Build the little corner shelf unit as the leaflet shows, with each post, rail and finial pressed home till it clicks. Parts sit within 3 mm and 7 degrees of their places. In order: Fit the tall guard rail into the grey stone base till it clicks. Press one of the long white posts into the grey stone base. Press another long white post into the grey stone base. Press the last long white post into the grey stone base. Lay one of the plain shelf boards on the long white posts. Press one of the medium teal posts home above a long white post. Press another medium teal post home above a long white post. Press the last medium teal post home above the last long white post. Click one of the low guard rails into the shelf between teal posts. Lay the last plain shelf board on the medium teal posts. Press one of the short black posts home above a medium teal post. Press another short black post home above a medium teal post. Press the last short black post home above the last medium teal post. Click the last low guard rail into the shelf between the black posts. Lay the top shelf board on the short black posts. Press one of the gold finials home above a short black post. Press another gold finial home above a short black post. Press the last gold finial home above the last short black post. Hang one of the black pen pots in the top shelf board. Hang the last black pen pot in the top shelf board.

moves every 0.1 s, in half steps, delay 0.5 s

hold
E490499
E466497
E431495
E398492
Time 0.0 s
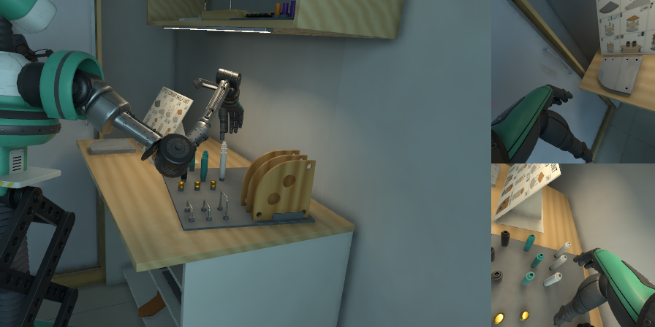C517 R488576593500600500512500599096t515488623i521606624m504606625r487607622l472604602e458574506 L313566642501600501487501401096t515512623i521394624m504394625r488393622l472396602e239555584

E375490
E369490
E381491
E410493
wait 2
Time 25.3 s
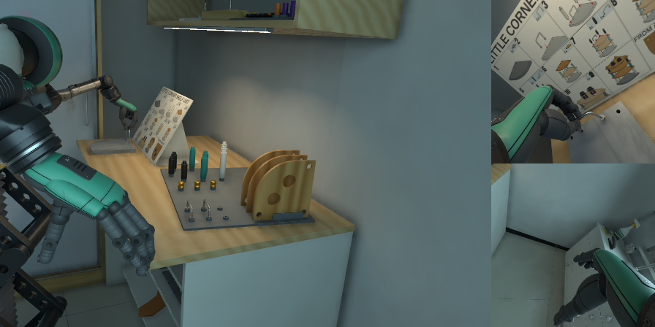C517 R458566362500600500599500510096t515488623i521606624m504606625r487607622l472604602e363559372 L375603693495600506416500446001t515462624i524446625m506445625r490458556l478458551e327560602

hold
hold
Lt501495498i499503499m500502499
Lt500501500i500501500m500501500
Li500499500m500499500
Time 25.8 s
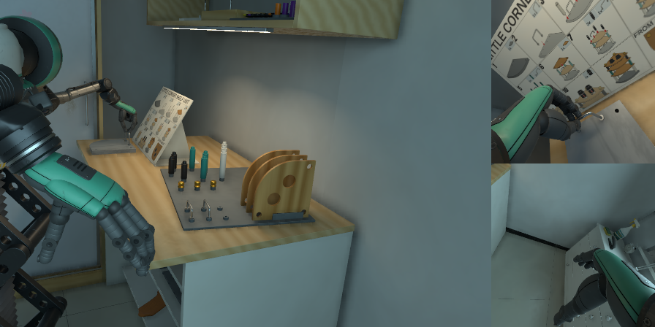C517 R458566362500600500599500510096t515488623i521606624m504606625r487607622l472604602e363559373 L375606692496600507416500446001t515461624i524446625m506445625r490458556l478458551e327561601

Lt500501500i500498500m500498500
L500500500t500501500i500497500m500497500
Lt500503500i500497500m500497500
Li500495500m500496500r500501502l500501502
Lr500501504l500501503
Lt501501500l501502506
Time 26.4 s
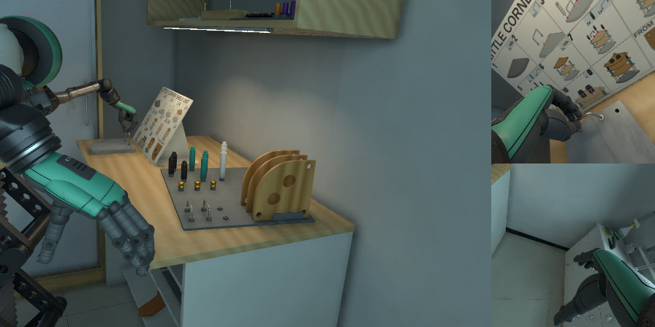C517 R458566362500600500599500510096t515488623i521606624m504606625r487607622l472604602e363559373 L375606692496600507416500446004t514463624i524445626m506444625r490458556l478458551e327561601

Lt501501500r500501506
Ll500500503
Lr500501504l500500502
L500498500l500500502
L500494500r500500502
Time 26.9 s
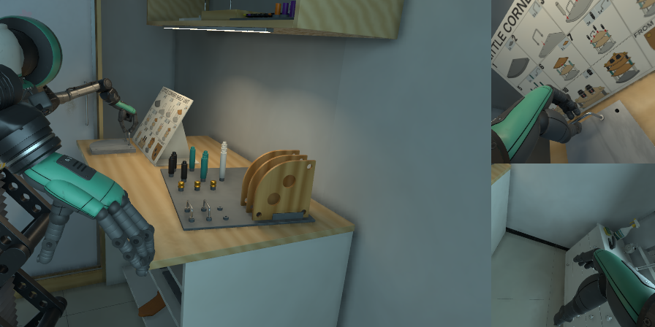C517 R458566362500600500599500510096t515488623i521606624m504606625r487607622l472604602e363559373 L375606692496600507416500446012t514466624i523439625m506439625r490459559l478459553e327561601

L500492500
L500492500
L500494500
hold
L500498500
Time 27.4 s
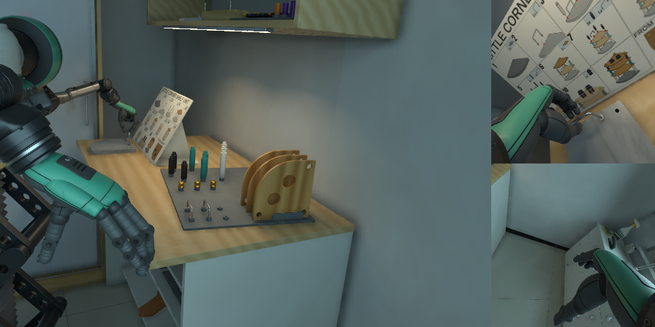C517 R458566362500600500599500510096t515488623i521606624m504606625r487607622l472604602e363559373 L375606692496600507416500446013t515467624i523439625m506439625r491460565l478460559e327561601

Lt500498500i500503500m500503500
Lt500495500i500505500m500505500
Li500506500m500505500
Lt500496500i500506500m500505500
Lt500496500i500506500m500505500
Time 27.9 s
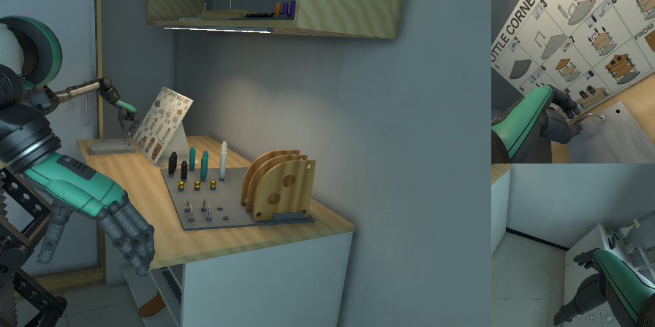C517 R458566362500600500599500510096t515488623i521606624m504606625r487607622l472604602e363559373 L375604692496600507416500446013t515467624i523439625m506439625r491460566l478460559e327561601

Lt500496500m500505500
Lt500496500
L500504500t500495499i499504499m500503499
L500510500t501484494i498509497m499508496r500499498l501500499
L500516500t503476489i496514494m499512493r500500497l501500497
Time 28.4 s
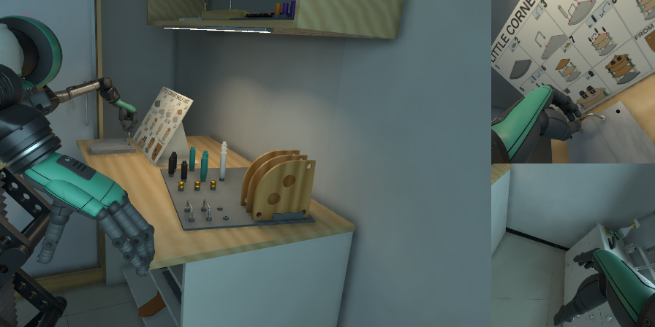C517 R458566362500600500599500510096t515488623i521606624m504606625r487607622l472604602e363559373 L375604692496600507416500446000t515461624i524447626m506446625r491460566l478460559e327561601

L499518499t502482492i497510496m499509495
L497524500t502489496i499507497m499506497r499500497
L497528500t501495498i500504498m498503498l500500499
L496528501499498501500
Lr500499500
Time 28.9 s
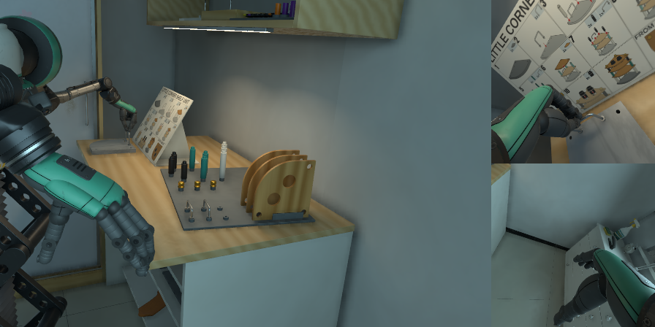C517 R458566362500600500599500510096t515488623i521606624m504606625r487607622l472604602e363559373 L375605692496600507416501446000t515457624i523451625m507450625r491459564l479460558e327561601

L497524500499500501500l500500501
hold
hold
L497510500
L497498500i499504499
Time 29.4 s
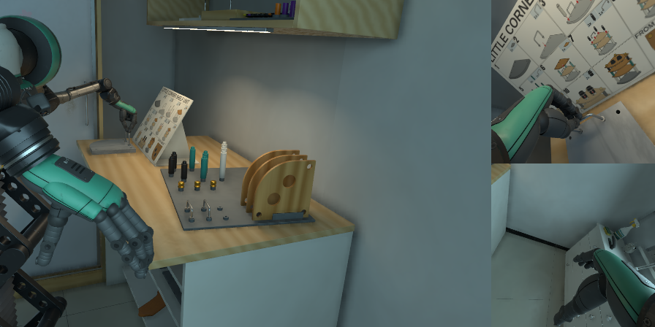C517 R457566361500600500599500510096t515488623i521606624m504606625r487607622l472604602e363559373 L375605692496600508416501446000t514457623i524450625m506449625r490460562l479460556e327561601

L497498500t501498500i500501500m500501500r500500501
L497498500t501505500i501493501m500495500r500500502l500500502
Lt500509501i500492500m500490501r500501503
Lt500509501i500490501r500501503
Li499494500r500500502l501500501
Lt500503500r500500501
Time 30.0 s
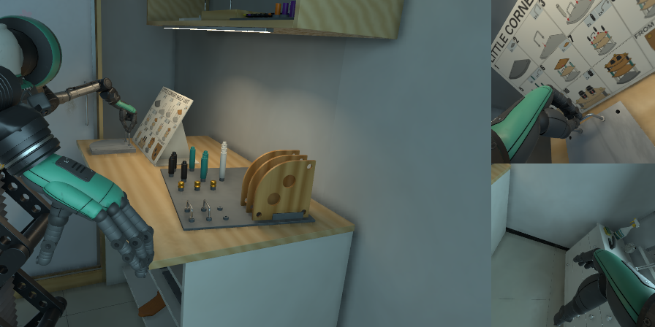C517 R458566362500600500599500510096t515488623i521606624m504606625r487607622l472604602e363559373 L375605692496600507416500446000t515457623i524450626m506449625r490459562l478460557e327561601

Li500499499
Ll500501501
hold
hold
L500502500
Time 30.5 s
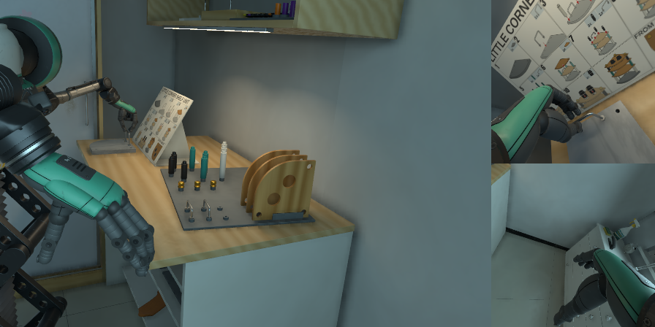C517 R458566362500600500599500510096t515488623i521606624m504606625r487607622l472604602e363559372 L375605692496600507416500446012t515466625i524440626m506439626r490460566l479460559e327561601

L500506500
L500508500
L500508500
hold
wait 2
Lt500495500i500505500m500506499
